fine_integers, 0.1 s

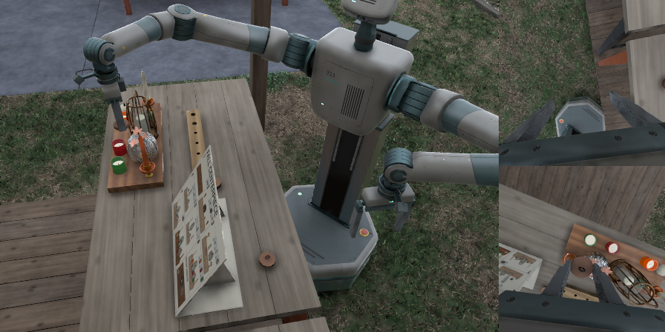R 706 -499 259, 0 2 -100, -46 -89 -1, 49. L 464 349 146, 0 2 -100, 74 -67 -1, 128. Base. Camera 1237 485 1065, -56 -45 -70, -63 77 2
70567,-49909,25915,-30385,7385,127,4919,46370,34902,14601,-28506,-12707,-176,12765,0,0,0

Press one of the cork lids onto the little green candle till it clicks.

72818,-53142,20208,-30648,7014,52,3941,46245,34905,14596,-28493,-12688,-121,12765,2,2,-2
